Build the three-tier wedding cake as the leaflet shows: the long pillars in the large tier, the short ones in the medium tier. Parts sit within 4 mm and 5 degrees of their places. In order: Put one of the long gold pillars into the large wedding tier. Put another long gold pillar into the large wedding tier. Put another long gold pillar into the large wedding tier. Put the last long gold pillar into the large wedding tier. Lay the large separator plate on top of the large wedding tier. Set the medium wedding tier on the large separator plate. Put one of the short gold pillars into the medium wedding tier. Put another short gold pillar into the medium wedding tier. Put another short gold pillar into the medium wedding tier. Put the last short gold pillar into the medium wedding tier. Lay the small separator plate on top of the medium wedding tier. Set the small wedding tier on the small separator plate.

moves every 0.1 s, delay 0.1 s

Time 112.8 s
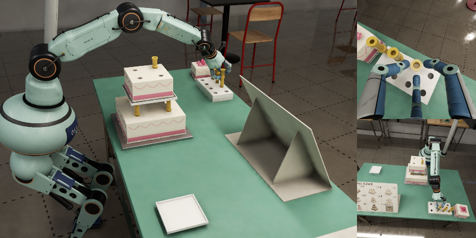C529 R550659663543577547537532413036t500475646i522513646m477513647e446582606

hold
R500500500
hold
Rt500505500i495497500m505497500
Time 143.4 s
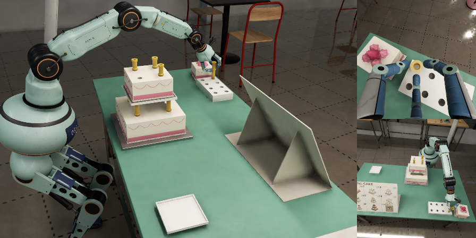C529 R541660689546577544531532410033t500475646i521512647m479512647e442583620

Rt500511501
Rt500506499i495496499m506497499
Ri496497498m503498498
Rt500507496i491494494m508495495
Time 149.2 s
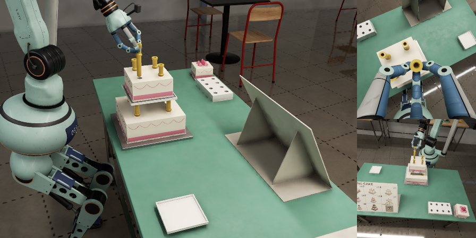C529 R456598564554583492448526419011t500484647i514508647m493504644e341529594

hold
hold
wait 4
R499500500502500500500
R499501500504500499500t501512494m500501500
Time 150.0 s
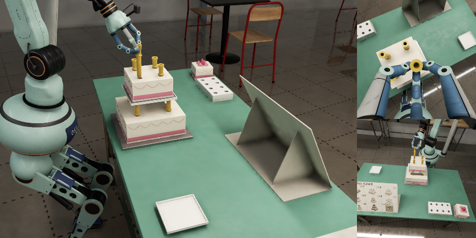C529 R456599564555583492448526419011t500484647i514508647m493504644e341529595

R500504500503500499500
R500508500
R500509500
R500508500
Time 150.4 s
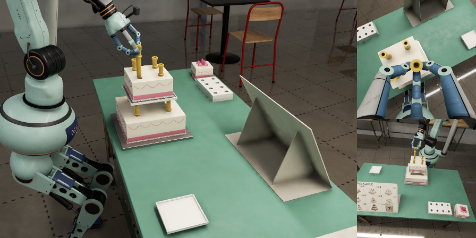C529 R456601564555583495448530420012t500484646i514508647m493505644e342529596

hold
hold
hold
hold
R500510500
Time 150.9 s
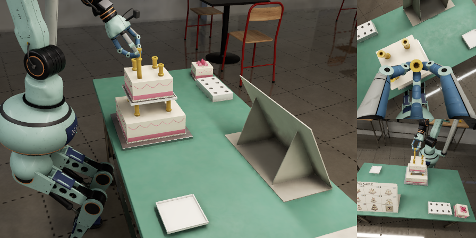C529 R456602564555583495448530420012t500484646i514508647m493505644e342529596

R500521500t501512494i488486491m499499500
R500529500
R500531500
R499528500
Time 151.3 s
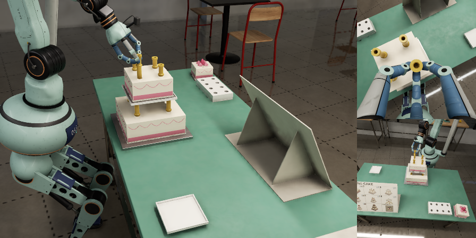C529 R456614564555583495448530420012t500484646i514508647m492504644e346528594

R499519500
R499513500
R500508500t501511495i488488492m508496495
R500504500
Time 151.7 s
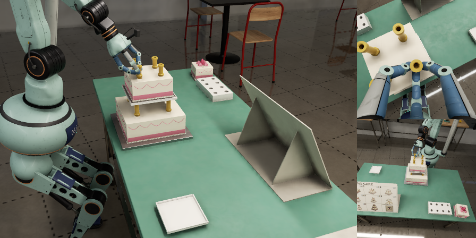C529 R456620564555583495448530420011t500484646i514508647m492504644e349527593

Rt501511495i489487492m504499498
hold
hold
Rt501506497i494493496m501500499
Rt500499500i499500500m500499500
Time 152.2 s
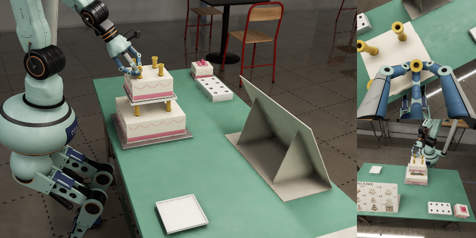C529 R456620564556583495448530420012t500483647i514508647m493503643e349527593

Rt500498500i502501500m498501500
Rt500496500i503502500m496502501
Rt500492500i508504500m489507502
Rt500492500m488507503
Rt500496500m490507502
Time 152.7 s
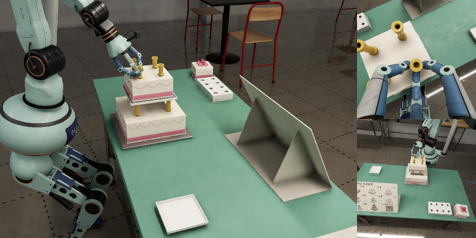C529 R456621564555583495448530420028t500475647i520512647m485508645e349527593

Ri502501500m494504502
hold
Rm498502501
Rm497502501
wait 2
R496492501m496502501
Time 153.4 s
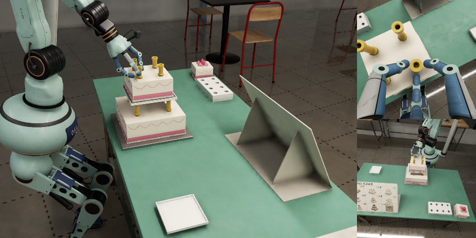C529 R456620564555583495448530420034t500474647i522513647m480511646e349527593

R492484501m496503501
R489479501m499501500
R490478501m501500500
R492482501
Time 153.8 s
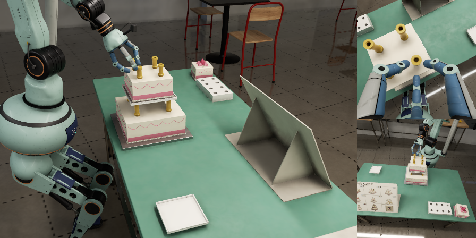C529 R452612565556583495448530420036t500474647i522513647m477514647e341529596

R495489500m501499500
R498494500
hold
hold
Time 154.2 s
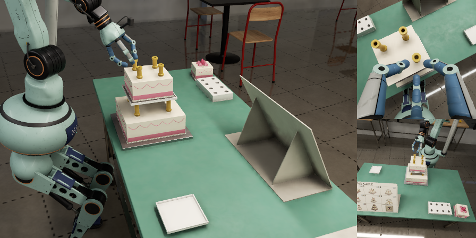C529 R450609565555583495448530420036t500474647i522513647m478513647e339530598

hold
Rt500496501i503502501m496502501
Rt500474504i522513504m478513504
Rt500446499i549528498m453527499
Rt500430485i558534488m438536486
Rt500443478i554531478m446531478
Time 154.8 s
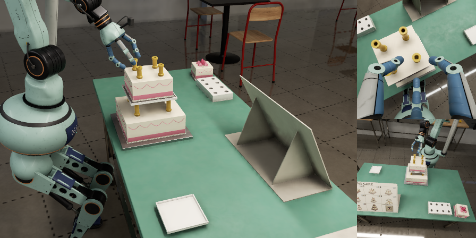C529 R450609565555583495448530420107t500437650i553530651m448530651e339530598

Rt500467480i533519480m467519480
Rt500488491
Rt500492493
Rt500495495
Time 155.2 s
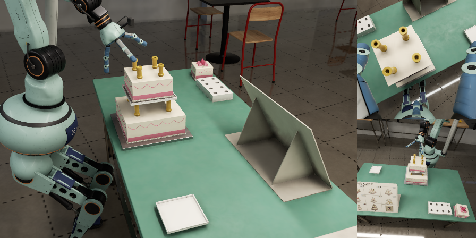C529 R450609565555583495448530420142t500393630i593554632m405555630e339530598

Rt500498497
hold
R505500494499501501500t500511509i492495504m511494508
R513500484497503503500
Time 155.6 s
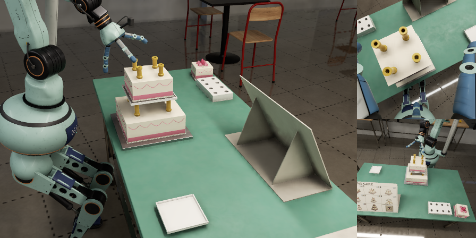C529 R450609565555583495448529420142t500392628i592553633m405555629e340530597

R523502472495505505500t500511509
R529503463493506506500t500512509i496498502m508496505
R530506461492506506500t500507504i494497504m507496505
R521506471494504504500t500505504i495497504
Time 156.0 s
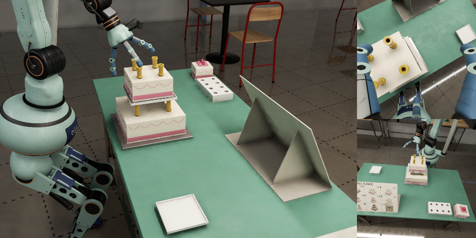C529 R460610551548586484440519422142t500407640i583548638m417548638e358526592

R508503488497502501500t500503502i495497504m504497504
Ri496498503m504498503
Rt500505501i492495504m509495504
Rt500500499i499499500m502498501
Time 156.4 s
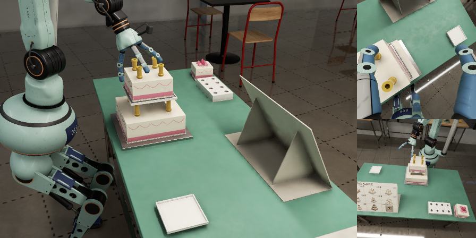C529 R464611546545587480438514423142t500411643i577545642m423545643e361526591

Rt500505502i492495504m509495504
R505497502500499500500t500511505i485492506m514492506
R516493504500498500500t500499500i502501500m497502499
R526491500501497500500
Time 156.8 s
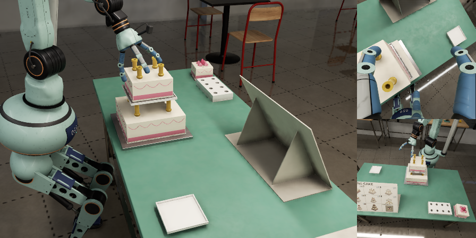C529 R467610547546587480439514422140t500420646i566538648m434538648e363526589

R533491494
R534494485499500500500
R531502476497501501500
R526511467496502502500
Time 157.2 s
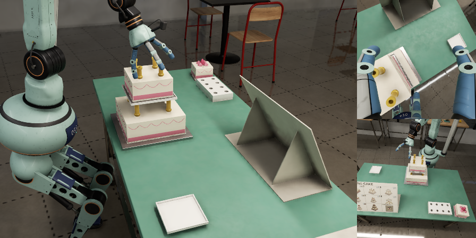C529 R479607543545587480440514421142t500412643i576543644m424544644e376527584

R521519460495503503500
R515523458494503503500
R511526456494502504500
R509528457495502503500
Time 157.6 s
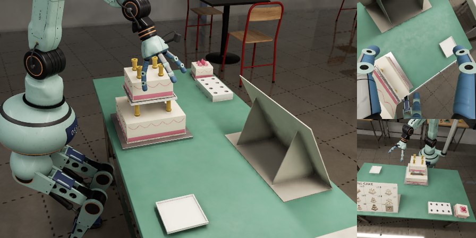C529 R487616525539588473436505423142t500412643i576544644m424544643e392530577

R509529456495502503500
R508528457495502503500
R507529457495502503500
R507529456495502502500
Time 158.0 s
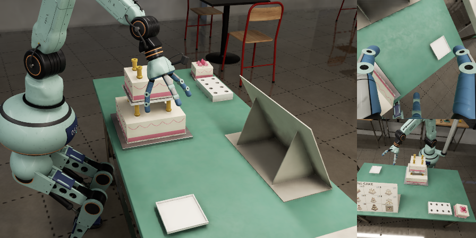C529 R491628506534588466434496425142t500412643i576544644m424544643e405537567

R508528456495502502500
R508529456495502503500
R508529456495501503500
R507529456495501502500
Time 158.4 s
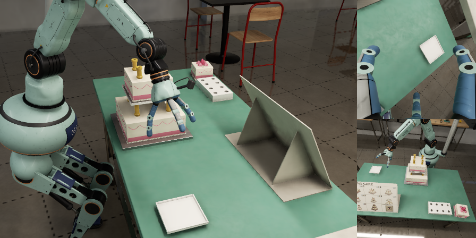C529 R495642485528587459433488427142t500412643i576544644m424544643e416547556

R507528455495502502500
R507529456495502502500
R507529457495501502500
R507529457495501502500
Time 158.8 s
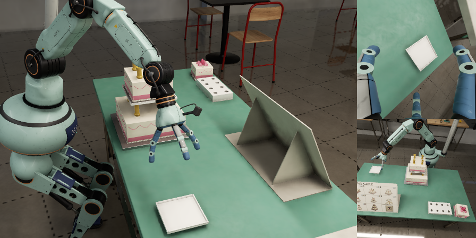C529 R497653468525585454432482429142t500412643i576544644m424544643e425560544

R506529456495501501500
R506528457495501501500
R506527459494501501500
R505523466495501501500
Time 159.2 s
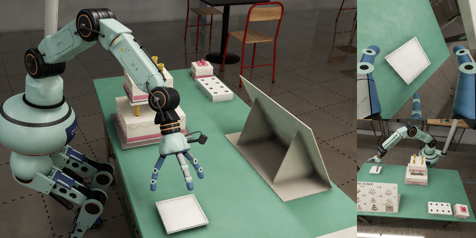C529 R500665449521583449431475432142t500412643i576544644m424544643e431577533

R503515477496500501500
R501508487
R501503495
hold
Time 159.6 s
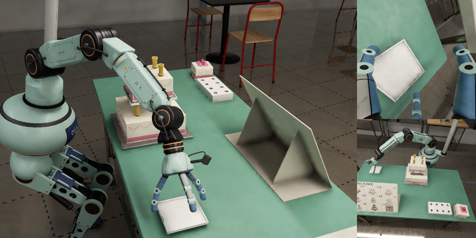C529 R501671440520581445431471433142t500412643i576544644m424544643e432584529

hold
hold
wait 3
R501506500500501500500
R502512499
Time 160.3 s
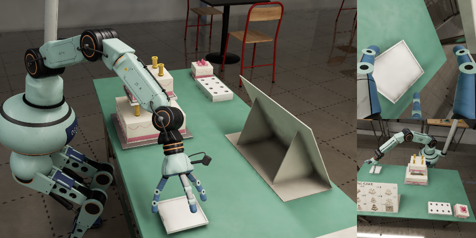C529 R501671440520581445431471433142t500412643i576544644m424544643e432585529

R502515499
R501513500
R500511501
R500508500
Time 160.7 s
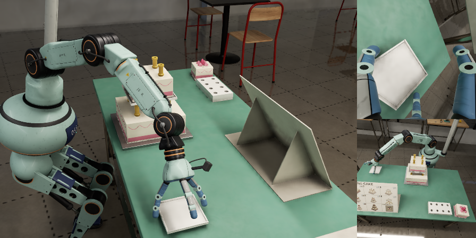C529 R502677440519581445431471434142t500412643i576544644m424544643e433588528

R500504500
hold
hold
hold
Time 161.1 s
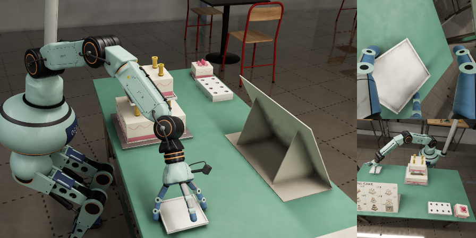C529 R502678440520581445431471434142t500412643i576544644m424544643e434589528

Rt500508503m507496502
Rt500511504m516491506
Rt500519507m516491506
Rt500518506m516490505
Rt500524506m515488504
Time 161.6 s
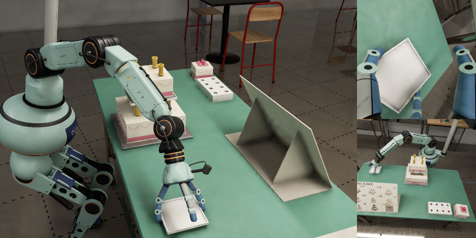C529 R502678440520581445431471434142t500423648i576544644m434542647e434589528

Rt500524506
Rt500524505
Rt500524505
hold
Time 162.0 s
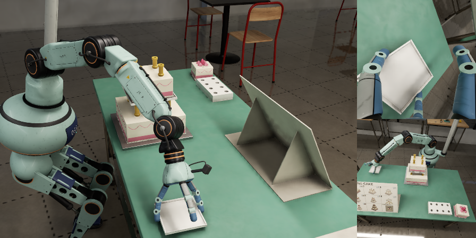C529 R502678440520581445431472434142t500430651i576544644m433548645e434589528

Rt500520503
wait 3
R500501500
hold
hold
R499494499
R500487499
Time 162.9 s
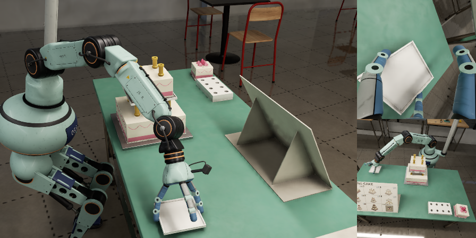C529 R502678440520581445431472434142t500431652i576544644m432548644e433588528

R500476500
R500470500
R500474500
R500483500
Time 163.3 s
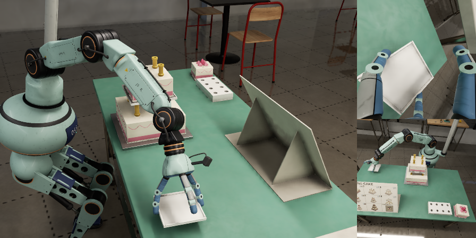C529 R502667440520581445431471434142t500431652i576544644m432548644e432583530

R500491500
hold
hold
hold
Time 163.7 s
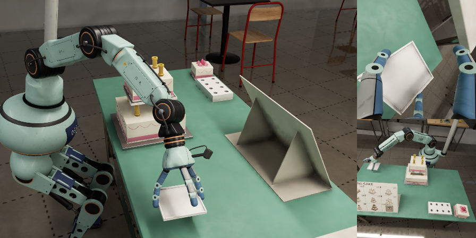C529 R502665440520581445431471434142t500431652i576544644m432548644e431582530

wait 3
R499491511500497500500
R498482524500494500500
R496473536500492500500
R496471542500491500500
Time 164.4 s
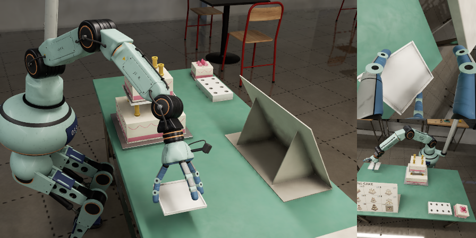C529 R501660447523581445435471430142t500431652i576544644m432548644e429571536

R496469544501490500500
R495469544501490500500
R494468545501489500500
R494468546501489500500
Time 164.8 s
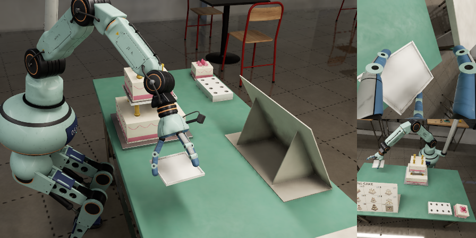C529 R500647466532580449446471421142t500431652i576544644m432548644e421553549

R494469545501490501500
R494469546501490501500
R494470545501490500500
R495470545501490500500
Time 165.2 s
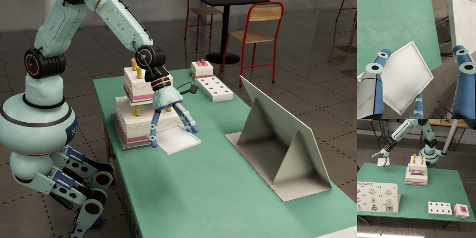C529 R497633486539580455459472414142t500431652i576544644m432548644e411541561

R495470545501490500500
R495470546501490500500
R494471545501490501500
R494471546501490501500
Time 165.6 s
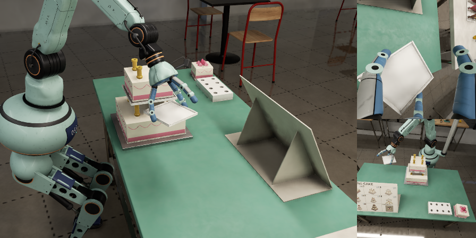C529 R495621505545580461472472408142t500431652i576544644m432548644e398533572

R494472547501490500500
R493472547501489500500
R492472547501488500500
R492474547501488500500
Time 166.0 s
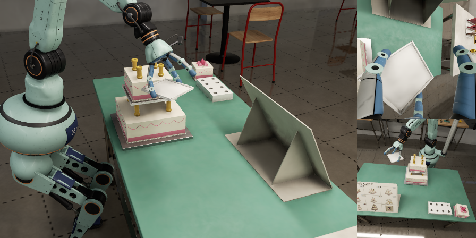C529 R492609525551580469486472405142t500431652i576544644m432548644e385528581

R490476549501486500500
R488478549501484501500
R487481546501483501500
R485486544501482500500
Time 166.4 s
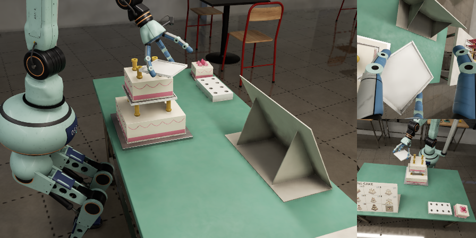C529 R487599546556580480507472404142t500431652i576543644m432548644e371526586

R485491540502481500500
R484494536502480501500
R484498533501480501500
R485501530501481500500
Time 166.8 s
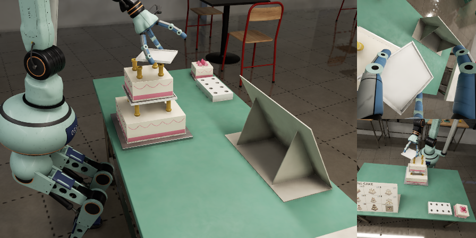C529 R480596563559580497533473410142t500431652i576543644m432548644e361526588

R485504527501481500500
R485506525501481501500
R487509523501481501500
R488510521501482500500
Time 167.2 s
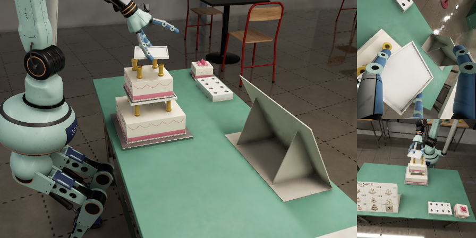C529 R473598576557581516559473424142t500431652i576543644m432548644e357526589

R491508515501487500500
R494506509501492501500
R498503504500496501500
R500501501500498500500
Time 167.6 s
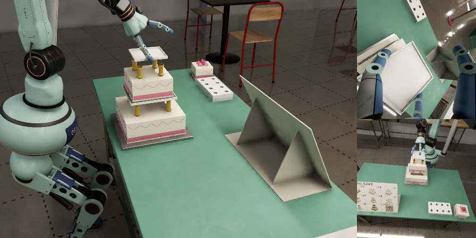C529 R470601581554581524569474432142t500431652i576543644m432548644e357526589

hold
hold
hold
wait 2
R499505500
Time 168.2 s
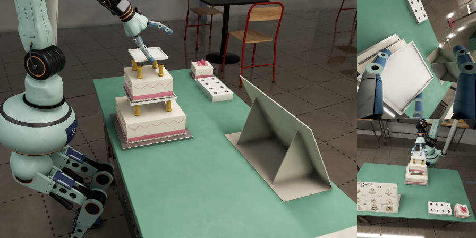C529 R470601581554580524569474433142t500431652i576543644m432548644e357526589

R498510499
R498511499
R499508499
R500507500
